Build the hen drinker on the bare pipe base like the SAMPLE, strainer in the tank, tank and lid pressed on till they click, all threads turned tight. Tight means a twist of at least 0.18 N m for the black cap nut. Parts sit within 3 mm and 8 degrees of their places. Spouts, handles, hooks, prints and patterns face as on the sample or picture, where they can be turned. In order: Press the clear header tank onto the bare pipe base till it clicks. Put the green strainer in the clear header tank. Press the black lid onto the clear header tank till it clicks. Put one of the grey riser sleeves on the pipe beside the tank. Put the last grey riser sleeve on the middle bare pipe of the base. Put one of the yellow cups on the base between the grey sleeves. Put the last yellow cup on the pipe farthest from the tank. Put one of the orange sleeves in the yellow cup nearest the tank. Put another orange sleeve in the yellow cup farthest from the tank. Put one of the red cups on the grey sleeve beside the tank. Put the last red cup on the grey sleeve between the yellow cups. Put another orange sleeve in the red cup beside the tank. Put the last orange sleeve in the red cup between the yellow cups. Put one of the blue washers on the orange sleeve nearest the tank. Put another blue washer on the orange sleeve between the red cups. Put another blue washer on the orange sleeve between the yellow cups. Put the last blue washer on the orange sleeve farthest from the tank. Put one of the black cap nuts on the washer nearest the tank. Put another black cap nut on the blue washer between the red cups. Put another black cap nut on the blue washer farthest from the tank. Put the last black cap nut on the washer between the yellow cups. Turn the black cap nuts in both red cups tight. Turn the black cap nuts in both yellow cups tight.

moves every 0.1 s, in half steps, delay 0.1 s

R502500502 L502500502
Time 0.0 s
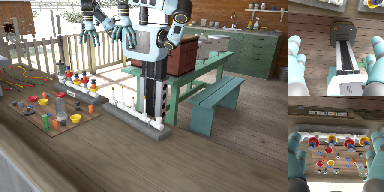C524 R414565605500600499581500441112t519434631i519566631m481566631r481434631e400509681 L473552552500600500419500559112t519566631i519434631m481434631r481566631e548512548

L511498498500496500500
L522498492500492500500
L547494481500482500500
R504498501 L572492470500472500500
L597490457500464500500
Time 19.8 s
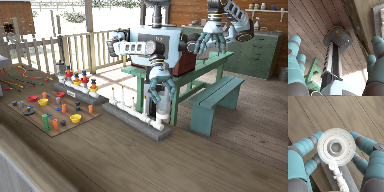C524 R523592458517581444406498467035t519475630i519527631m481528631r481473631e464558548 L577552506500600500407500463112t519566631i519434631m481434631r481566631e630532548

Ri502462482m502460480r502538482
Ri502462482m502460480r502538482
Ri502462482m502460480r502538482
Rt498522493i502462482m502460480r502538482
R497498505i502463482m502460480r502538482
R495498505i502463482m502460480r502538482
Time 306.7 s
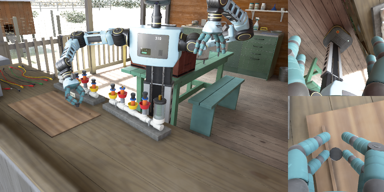C524 R413627521541576449422500437017t519483631i519517631m481519632r481481632e393563623 L577552506500600500407500463112t519566631i519434631m481434631r481566631e630532549

R555464493500518500500
R578448488500526500500r500506498
R601434484500532500500m500494498
R618424482500536500500r500507498
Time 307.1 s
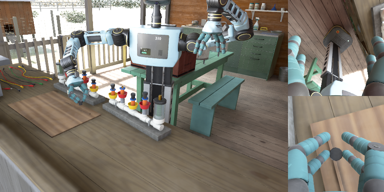C524 R419623520537576446417500444017t519483631i519517631m481519632r481481632e393561624 L577552506500600500407500462112t519566631i519434631m481434631r481566631e630532549

R627416479500540500500e494494460
R629414478498542500500m500494497
R629412478498544500500
R629412480498544500500m500493497
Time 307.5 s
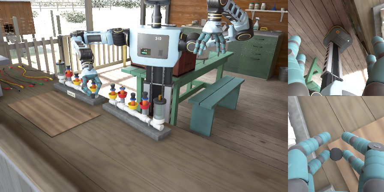C524 R438611517525576441408500461017t519483631i519517631m481519632r481481632e393561619 L577552506500600500407500462112t519566631i519434631m481434631r481566631e630532549

R629412480498546500500r500508497
R629418480498544500500
R618430482496540499500m500493498
R603448485498534500500m500492498
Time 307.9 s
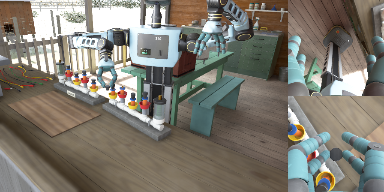C524 R461596513508576436401500486017t519483631i519517631m481519631r481482631e397561592 L577552506500600500407500463112t519566631i519434631m481434631r481566631e630532549

R576470489498526500500
R552490497498518500500r500508497
R527500499m500491498
Rr500509498
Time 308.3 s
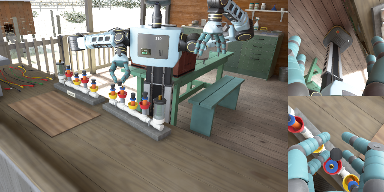C524 R472591511500576435400500500017t519483631i519517631m481519631r481482631e403560579 L577552505500600500407500463112t519566631i519434631m481434631r481566631e630532549

hold
hold
Rm500491497r500509497
Rm500490497
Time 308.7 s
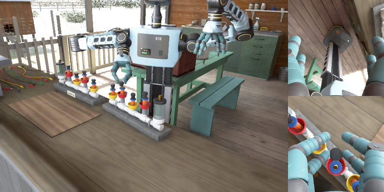C524 R474592511499575434400500502017t519483631i519517631m481519631r481482632e405561577 L577552506500600500407500462112t519566631i519434631m481434631r481566631e630532549

hold
Rr500510497
R499500504
R497500504
Rm500489497
R497500504
Rr500510496
hold
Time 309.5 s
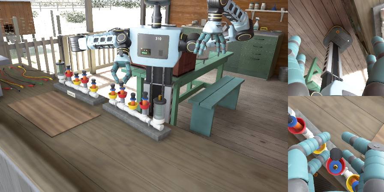C524 R474592511499575434400500502017t519483631i519517631m481518632r481482632e405561578 L577552506500600500407500463112t519566631i519434631m481434631r481566631e630532549

Rm500489496r500511496
hold
R500500508
R500500518m500488496
R502502529
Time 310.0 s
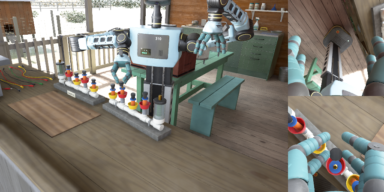C524 R474592512499575434400500502017t519483631i519517631m481518631r481482631e404561578 L577552506500600500407500463112t519566631i519434631m481434631r481566631e630532549

R502504537r500512496
R502506537
R502508531
R502510521
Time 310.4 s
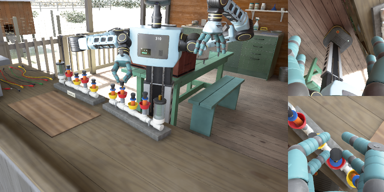C524 R474593517499575434400500502017t519483631i519517631m481518631r481482631e403561580 L577552506500600500407500463112t519566631i519434631m481434631r481566631e630532549

R500514512
R498518508m500488495
R499520504
R499516504m500487495r500513496
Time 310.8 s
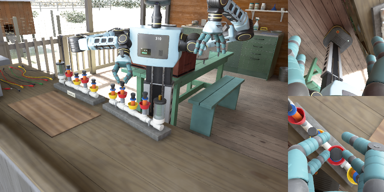C524 R474595518499575434400500502017t519483631i519517631m481518631r481482631e403563580 L577552506500600500407500462112t519566631i519434631m481434631r481566631e630532549

hold
hold
hold
Rt500493501i500507501m500494497r500507497
Rt500487501i500513501m500502498r500499498
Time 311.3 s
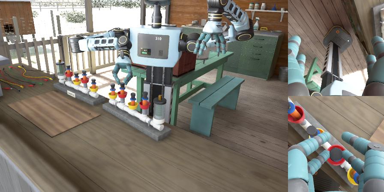C524 R474596519499575434400500502017t519483631i519517631m481518631r481482631e403563581 L577552506500600500407500462112t519566631i519434631m481434631r481566631e630532549

Rt500488500i500512500m500504498r500497498
Rm500506499r500495499
Rm500507500r500494499
Rm500508502r500493501
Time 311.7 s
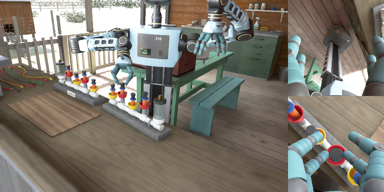C524 R474597518499575434400500502042t519470631i519529631m481522629r481478630e403563581 L577552506500600500407500462112t519566631i519434631m481434631r481566631e630532549

Rr500493501
R500498502m500504501
R500496502r500497501
R500490502
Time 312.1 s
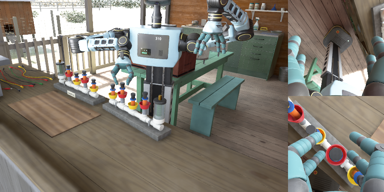C524 R474597519499575434400500502043t519470631i519530631m481528631r481471630e403563581 L577552506500600500407500463112t519566631i519434631m481434631r481566631e630532549

R499486504502498500500m500501500
R499482504504492501500
R497480504506482499500
R496484507514462501500
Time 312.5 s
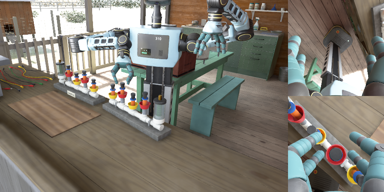C524 R474595519499576435400500500043t519470631i519530631m481530631r481470631e403562581 L577552506500600500407500463112t519566631i519434631m481434631r481566631e630532549

R494492509522442503500
R494500511525426505500
R494506509529414506500
R495510505532404513500
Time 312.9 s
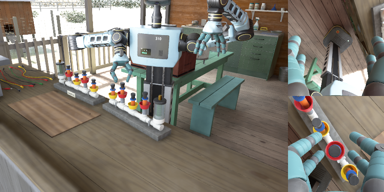C524 R474594520513582445403499475044t519470631i519530631m481530631r481470631e400560586 L577552506500600500407500462112t519566631i519434631m481434631r481566631e630532549

R497512504533394519500
R500514502530386525500
R502514502526382530500e533488438
R504516503522384533500
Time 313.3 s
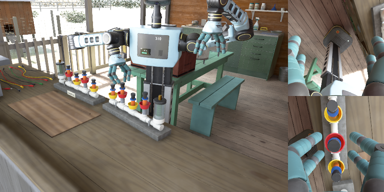C524 R473597521528593476437499423044t519470631i519530631m481530631r481470631e402560582 L577552506500600500407500462112t519566631i519434631m481434631r481566631e630532549

R504516503515388536500
R505516503509394537500
R505518503505400536500
R504516503500414531500
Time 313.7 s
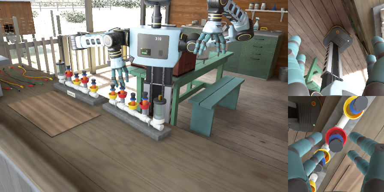C524 R474599521518598497485499401044t519470631i519530631m481530631r481470631e407558574 L577552506500600500407500463112t519566631i519434631m481434631r481566631e630532549

R502514502497428526500
R502510502496448518500
R499508504497464514500
hold
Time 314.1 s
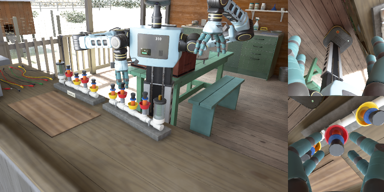C524 R474602521503600501528500404044t519470631i519530631m481530631r481470631e412557568 L577552506500600500407500463112t519566631i519434631m481434631r481566631e630532549

hold
hold
hold
hold
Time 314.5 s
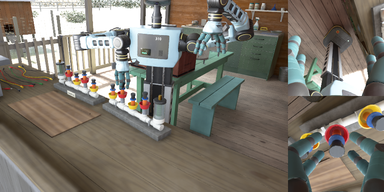C524 R474602521500600500536501407044t519470631i519530631m481530631r481470631e413556567 L577552506500600500407500462112t519566631i519434631m481434631r481566631e630532549

R500494502e500492500 L499494504e500494500
R500482502e500480500 L499482504e500482500
R499464504e500464500 L499464504e498464498
R499448504e500450500 L499446504e498448498
R499434504e500440500 L497432504e496436497
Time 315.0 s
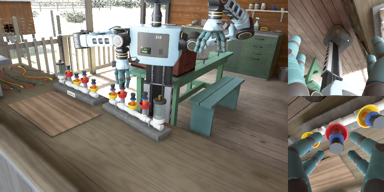C524 R474599521500600500536500407044t519470631i519530631m481530631r481470631e413554567 L577549506500600500407500463112t519566631i519434631m481434631r481566631e630530549

R499430504e500436500 L497430504e496432499
R500434502e500438500 L497436504e496436499
R498440502e500444500 L500442502e498442500
R498446502e500448500 L500446502e498446498
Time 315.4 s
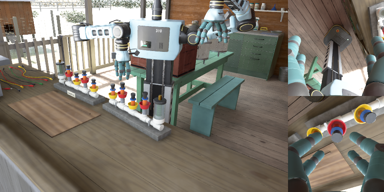C524 R474589521500600500536500407044t519470631i519530631m481530631r481470631e413544567 L577539506500600500407500463112t519566631i519434631m481434631r481566631e630520549

R500456502e500452500 L500454502e502450498
R499472504e500464500 L499470504e502464498
R499486504
hold
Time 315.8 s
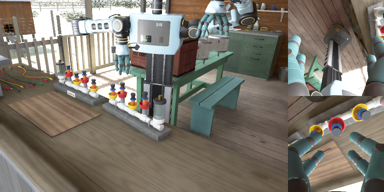C524 R474582521500600500536500407044t519470631i519530631m481530631r481470631e413536567 L577532506500600500407500462112t519566631i519434631m481434631r481566631e630512549

hold
hold
L485506501500488500500t500489500i500511500m500511500r500489500
R499502504 L472518498500474500500t500488500i500512500m500512500r500488500e491498486
R499504504 L450536494500452500500t500489500i500511500m500511500r500489500e485500474
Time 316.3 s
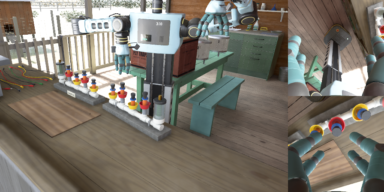C524 R474582521500600500536500407044t519470631i519530631m481530631r481470631e413535567 L577532506500600500408500461112t519564631i519436631m481436631r481564631e630512549

R498508502 L429554489500432500500t500489499i500510499m500510499r500489499
R498510502 L409570485500410500500t500489500i500511500m500511500r500489500
R498512502498498500500 L393582482500396500500t500489500i500511500m500511500r500489500
R497514504 L385590482500388500500t500488500i500512500m500512500r500488500
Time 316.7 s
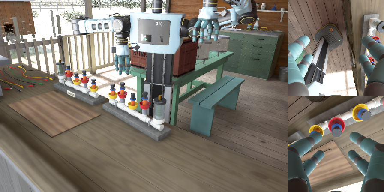C524 R474583521500600500536501407044t519470631i519530631m481530631r481470631e413536567 L566541503501600500430501429078t519546631i519452631m481452631r481548631e625509542

R497514504 L383592482498386502500t500488500i500511500m500511500r500488500e429456450
R497514504 L381594481498384502500t500489500i500511500m500511500r500489500e419462446
R499514504500500498500 L383594482498384502500t500495500i500510500m500510500r500495500e411476438
R499514504 L381594481498382502500t500496500i500505500m500505500r500495500
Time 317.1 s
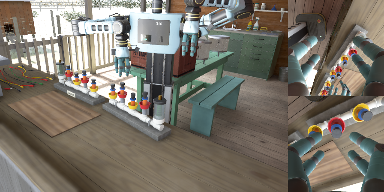C524 R474585521500600500537500407044t519470631i519530631m481530631r481470631e413537568 L550554500501600500476501403055t519534631i519463631m481463631r481536631e616504536

R500514502 L381594481497382504500t500499500i500501500m500501500r500499500
R500514502 L381594481497384504500t500491499i500511498m500511498r500487498
R500514502 L382594479497384504500t500499500i500502500m500502500r500497500
R499514504 L382594479498384502500t500492498i500513497m500513497r500488497
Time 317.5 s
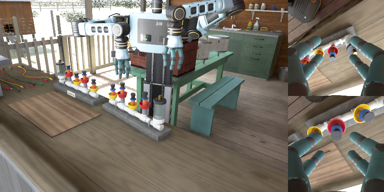C524 R474588521500600500537500407044t519470631i519530631m481530631r481470631e413538568 L531569496501600500539500408044t519529631i519469631m481469631r481532631e600501526

R499514504 L384592480498386502500t500503500i500497500m500497500r500503500
R499512504 L395584482498396502500e377518474
R502510502 L411570486497412504500t500505501i500494501m500494501
R502506502 L435552490497434504500r500503501
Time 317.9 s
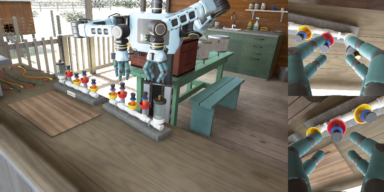C524 R474590521500600500537500407044t519470631i519530631m481530631r481470631e412539568 L513584493502600501585499447038t519528631i519473630m481473630r481527630e579503520

R504504503 L455534493497454504500
L476518497498472502500
L490508498
hold
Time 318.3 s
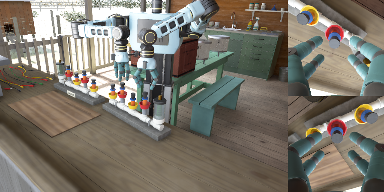C524 R474591521501600500537500407044t519470631i519530631m481530631r481470631e412540568 L504591491501600500597500476043t519530631i519470631m481470631r481530631e569505518

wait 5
R502498502
hold
hold
R502510498500486498500t500511500i500489500m500489500r500511500 L500510500502482500500t500489500i500511500m500511500r500489500
R502522498501470494500t500503500i500495500m500496500r500505500 L499522496506464499500t500492499i500512498m500512498r500487498
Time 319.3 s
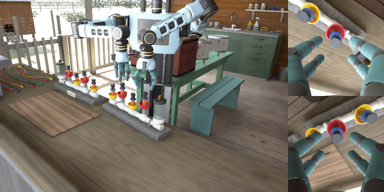C524 R474591521501600500537500407044t519470631i519530631m481530631r481470631e413540568 L503591491500600500598500478043t519530631i519470631m481470631r481530631e568505518

R500534498504452491500t500503500m500497500 L499536496510444500500t500496500i500503500m500503500r500496500
R500540498506446489500t500505500i500495500m500495500r500505500 L501542496512434500500t500496500i500504500m500504500r500496500
R500538500506450491500t500505500m500496500 L502538498512440500500t500487496i500517494m500517494r500482494
R502528500506462493500t500505500m500496500 L502528500508452502500t500497500i500503500m500503500r500497500
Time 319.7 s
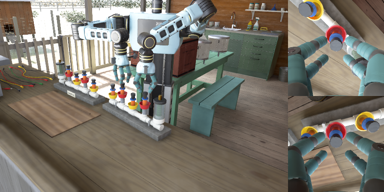C524 R474596521504600502555500416032t519476631i519524631m481524631r481476631e412542568 L503596490500600505600500502028t519522631i519478630m481478630r481522631e566508517

R502518502503476496500i500496499m500496499r500505499 L502516502t500490497i500515495m500515495r500484495
Rt500507498i500490497m500490497r500511497 L502508502502486500500t500505502i500493503m500493503r500507503
Rt500502499i500496499m500497499r500504499
Rt500499501i500502501m500501501r500498501 L502500502500498500500r500509503
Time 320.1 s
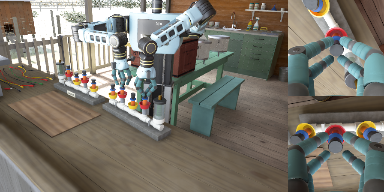C524 R474599521506600506568500427019t519482631i519517630m481518630r481483630e413544568 L503599490498600508597500523008t519513629i519489628m481490628r481510628e566510517

hold
Rt500498501
Rt500505500i500496501m500497501r500504501 Lt500496500i500504500m500504500r500495500
R502498502500502500500i500495500m500496500r500505500
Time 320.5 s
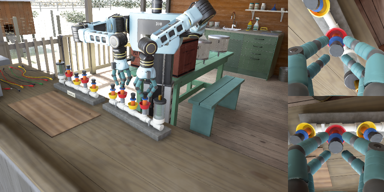C524 R474600521506600506569500427021t519481631i519518631m481518631r481482631e413544568 L503600490498600508597500524022t519519631i519481631m481481631r481518631e566510517

Rt500506500i500495500m500495500r500506500 L502498502500502500500t500495500i500505500m500505500r500495500
R500498502500504500500t500505500i500494500m500495500r500506500 L502498502500504500500t500495500i500505500m500505500r500495500
R500498502500504500500t500505500i500495500m500495500r500506500 Lt500496500i500504500m500504500r500495500
R500498502500504500500t500505500i500495500m500495500r500506500 L502500502500504500500t500495500i500505500m500505500r500495500
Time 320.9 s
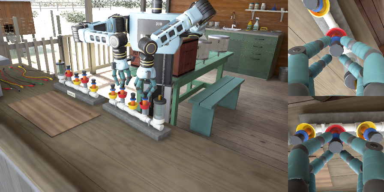C524 R474599521506600506568500426008t519488631i519512631m481513631r481489631e413544568 L503599490498600508597500522010t519513631i519487631m481487631r481512631e566510517

R502500502500504500500t500505500i500494500m500495500r500506500 L502500502500504500500t500495500i500505500m500505500r500495500
R502500502500504500500t500506500i500494500m500495500 L502500502500506500500t500497500i500505500r500495500
R500500502500506500500m500495500 Lt500501500i500505500m500505500r500495500
R500500502500506500500t500507497i500490495m500491496r500511495 L502498500500506500500i500499500m500505500
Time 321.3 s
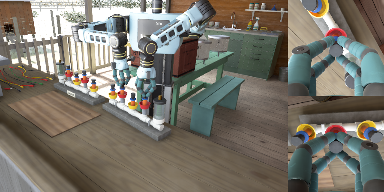C524 R474599521507600506566500425000t519493632i519508632m481508631r481494632e413544568 L503600490498600508598500520003t519509631i519490631m481491631r481507631e566511516

R500500502500516500500t500518490i500473484m500475485r500526484 L502500500500516500500t500490495i500514493m500513493r500487493
R502500502500556500500t500524485i500465475m500466476r500534475 L502500500500556500500t500483492i500523487m500522487r500477486
R500498502500602502500t500525483i500463472m500465473r500536472 L500500502500602500500i500523487m500521487
R500498502500638502500t499527481i500461467m500462469r500538468 L500498500500638502500t500484492i500525485m500525484r500474483
